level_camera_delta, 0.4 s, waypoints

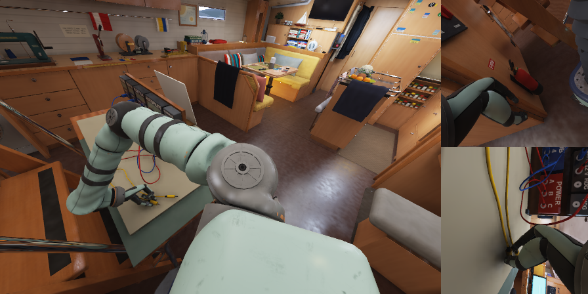R -224 572 292, 64 75 -15, 29 -5 96, 1, tips 11 29 104, 13 49 106, 6 37 54. L -192 877 -379, 0 100 0, 89 0 -46, 13, tips 13 -21 105, 13 -57 105, 5 -37 62. Base. Head -72 40. Camera 1415, 6 66 75, 100 -8 0

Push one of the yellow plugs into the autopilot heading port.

R496463509498490500499t502507498i502490497m500500499 L501500500499499500501t500500500i501499500m500500500 B500500500
